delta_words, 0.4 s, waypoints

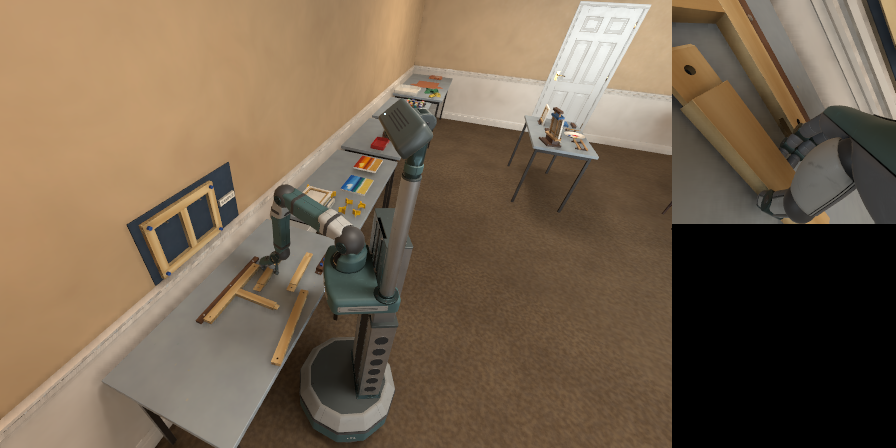R -316 1247 1193, 9 96 27, -95 0 30, 36, tips 15 21 124, 22 71 125, 4 72 125. Base. Camera 1268, 3 61 79, 100 -4 0

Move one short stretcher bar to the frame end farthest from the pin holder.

R left 16 up 40 near 52 ccw 6 close 15t503532490i499479494m500489497 B500500500
